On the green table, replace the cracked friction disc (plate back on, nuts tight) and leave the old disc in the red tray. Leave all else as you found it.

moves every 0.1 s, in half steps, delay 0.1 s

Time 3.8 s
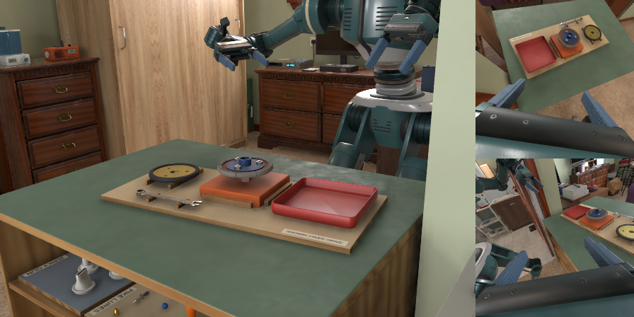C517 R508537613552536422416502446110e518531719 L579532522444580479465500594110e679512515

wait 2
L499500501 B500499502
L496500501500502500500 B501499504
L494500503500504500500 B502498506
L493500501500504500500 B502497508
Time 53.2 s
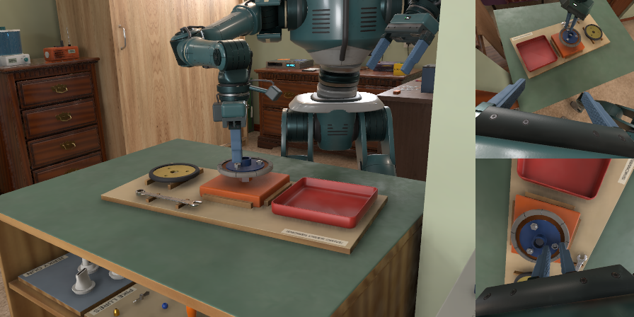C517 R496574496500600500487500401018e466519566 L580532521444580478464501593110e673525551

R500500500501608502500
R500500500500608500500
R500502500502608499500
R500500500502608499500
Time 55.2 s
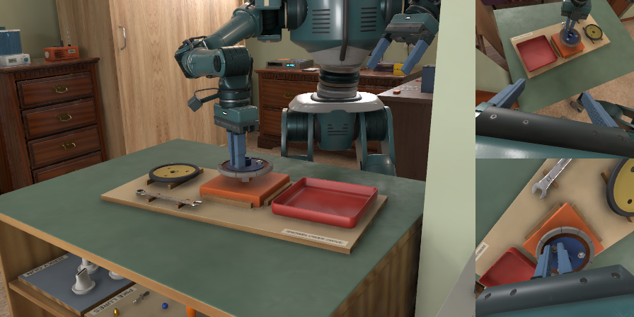C517 R496577496500600499449501586012e469526567 L580532521444580478464500593110e673525551

R498498501500432500500
R498496501500418500500
R498494501500414500500
R498494501500414500500
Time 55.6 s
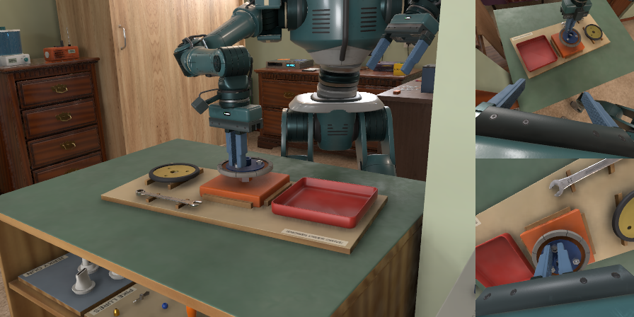C517 R496577496500600500419500559012e468524567 L580532521444580478464500593110e673525551

R500494500498420501500
R500498500498450501500
R500498500500482500500
hold
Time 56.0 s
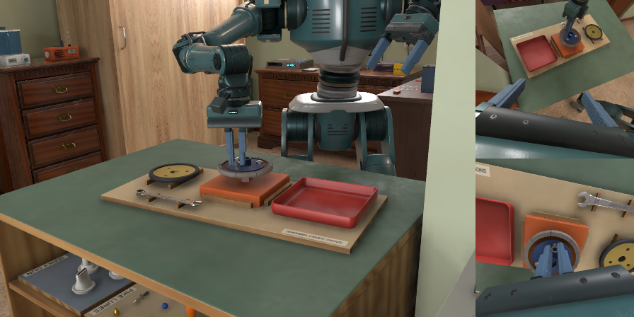C517 R496576497500600500400500509012e468522567 L580532521444580478464501593110e673525551

hold
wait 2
R502502499
hold
R500502500
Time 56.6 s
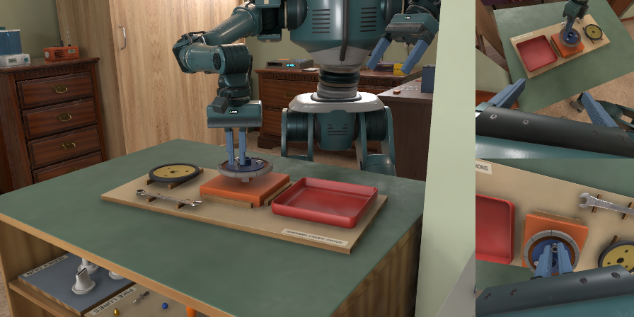C517 R496576496500600500400500508012e468522566 L580532521444580478464501593110e673525551

hold
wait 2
R500494500
R500486500
R497482499500502500500
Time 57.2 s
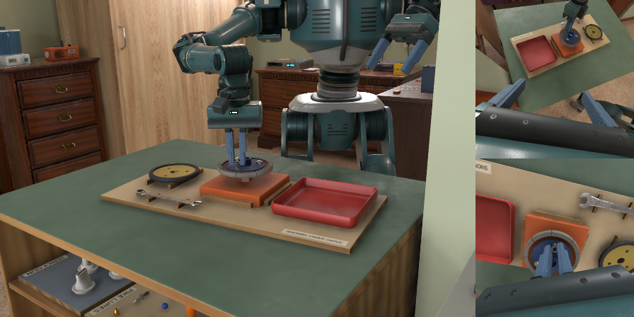C517 R496576496500600500400500508012e468522566 L580532521444580478464501593110e673525551

R492482502500506500500
R474486506500518500500
R454492509500530500500
R429498514502546499500
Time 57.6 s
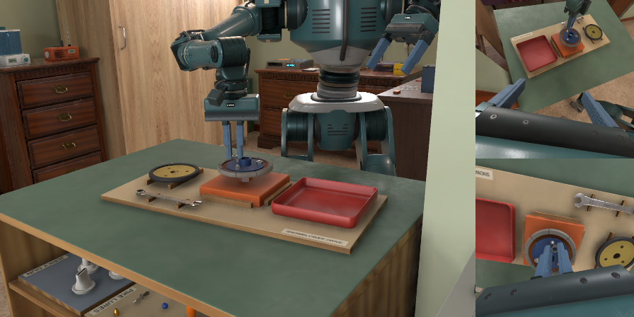C517 R493572497500600500401500514012e466521567 L580532521444580478464500593110e673525551

R414502516502560499500
R408506517500566500500
R411514515500568500500
R429534514501570502500
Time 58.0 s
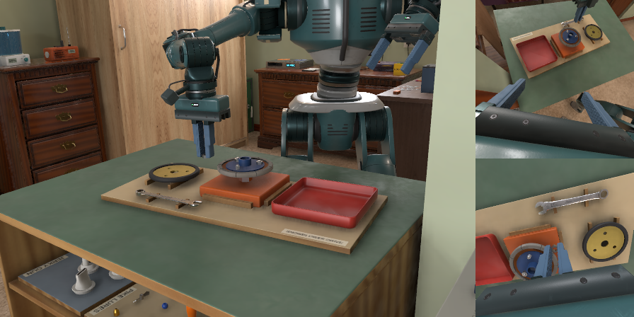C517 R476572500500600500415500553012e460520574 L580532521444580478464500593110e673525551

R450554509501570502500
R473570505501562502500
R489574502500552500500
R500564500498538501500
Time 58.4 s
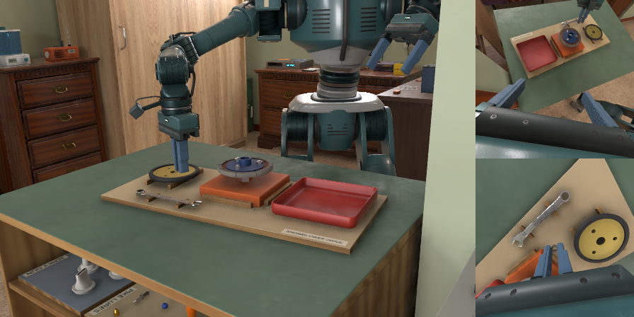C517 R464583502500600501451500587012e459524577 L580532521444580478464501593110e673525551

R500546500498524501500
R500526500
R500512500500502500500
R502504499
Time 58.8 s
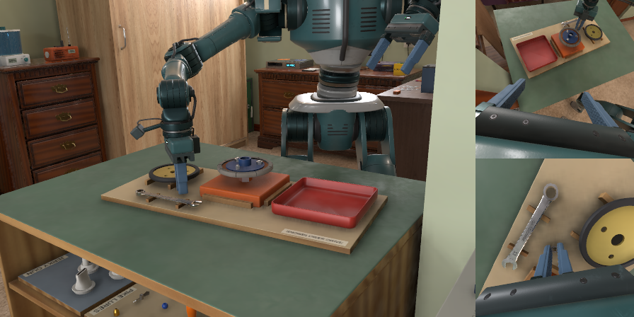C517 R464594502500600500470500595012e461528577 L580532521444580478464501593110e673525551

hold
hold
R500502500500500500510
R500502500500500500508
R500502500
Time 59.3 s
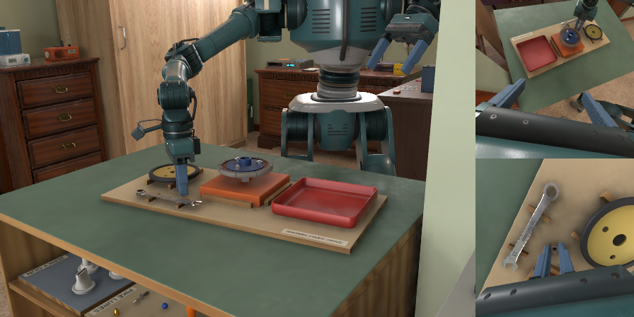C517 R464594502500600500470500595020e461528577 L580532521444580478464501593110e673525551

hold
R500496500
R500490500
R500474500500502500500
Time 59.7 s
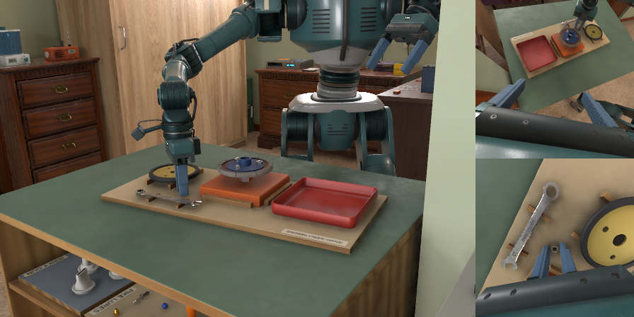C517 R464594502500600500470500595020e461528577 L580532521444580478464500593110e673525551

R500454500500506500500
R504436500500508500500e492488502
R510424501502510499500e491482501
R526430501502514499500
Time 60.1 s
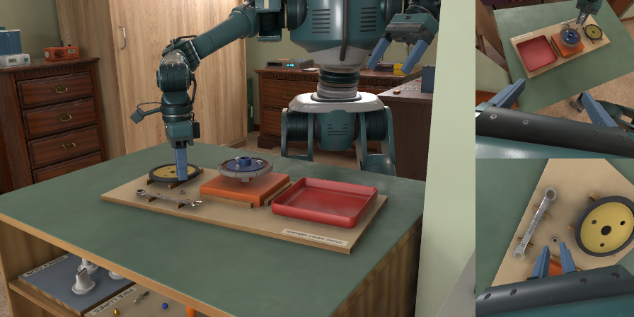C517 R465583502500600500474500597020e459526577 L580532521444580478464501593110e673525551

R547444500500516500500
R571464502500514500500
R589482501502514499500
R600494501502516499500
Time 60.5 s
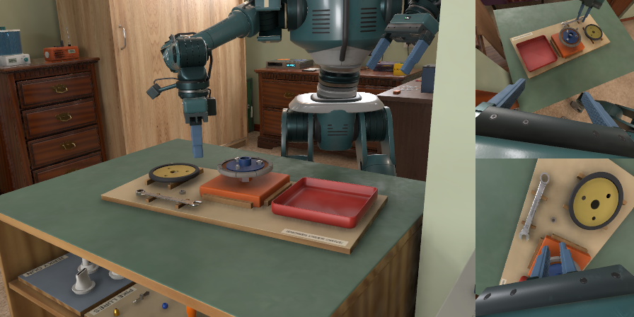C517 R477572503500600500485500599020e459523576 L580532521444580478464501593110e673525551

R604498503500516500500
R600498504500514500500
R590498502502512499500
R570498500502510499500
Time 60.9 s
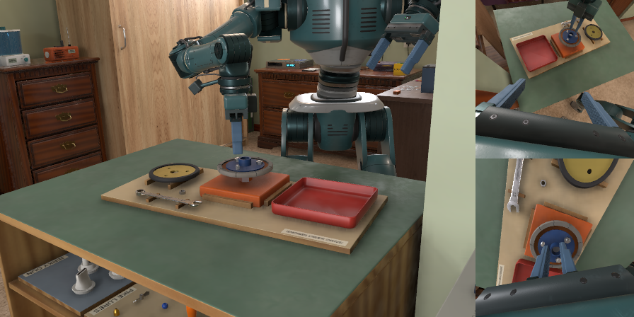C517 R498571503500600500496500600020e465526571 L580532521444580478464501593110e673525551

R548498499500508500500
R528500500
R510500501
hold
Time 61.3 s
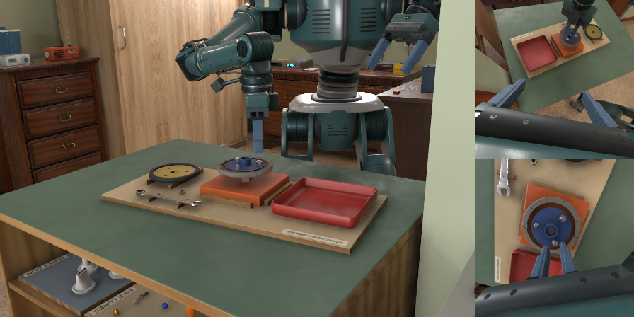C517 R508571503500600500501500600020e470528567 L580532521444580478464501593110e673525551

hold
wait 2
R500522500500498500497
R500542500500496500497
R502538499
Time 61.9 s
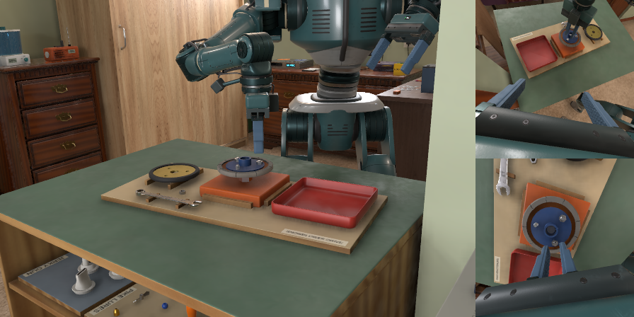C517 R508573503500600500501500600020e470528567 L580532521444580478464501593110e673525551

R500524500
hold
hold
R500500500
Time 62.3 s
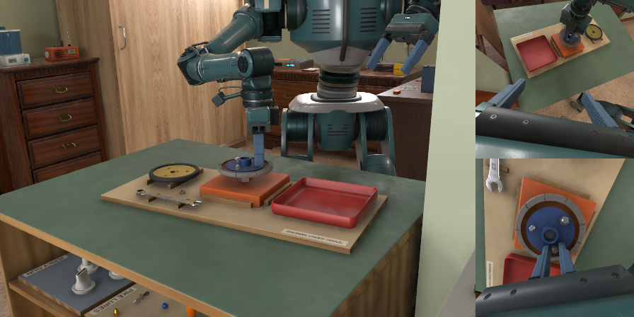C517 R508579503500600500499500600017e470530568 L580532521444580478464501593110e673525551

R500500500500500500490
hold
hold
hold
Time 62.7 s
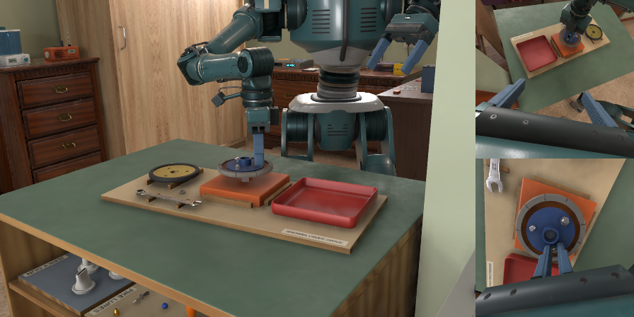C517 R508579503500600500499500600013e470530568 L580532521444580478464500593110e673525551

R500500500500474500500
R500500500500432500500
R500498500500402500500
R500498500500394500500
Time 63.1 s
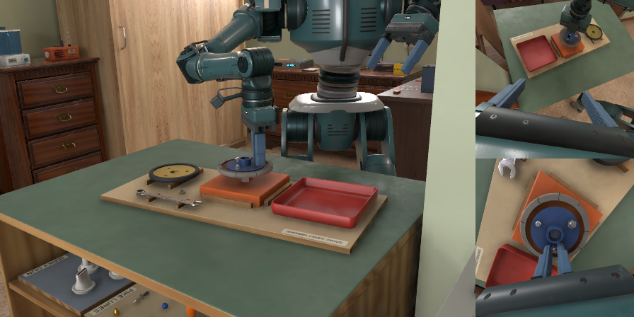C517 R508579503500600500467500594012e470529568 L580532521444580478464501593110e673525551

R500498500500390500500
R500498500499390498500
R500498500499392498500
R500498500497390499500
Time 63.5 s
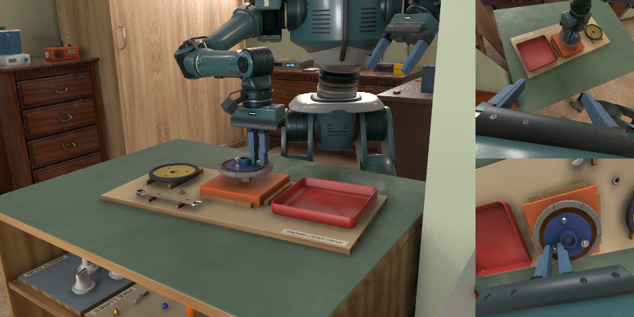C517 R508579503500600500409500541012e469526567 L580532521444580478464501593110e673525551

R500498500498392501500
R500498500498392501500
R500498500500392500500
R500498500500390500500
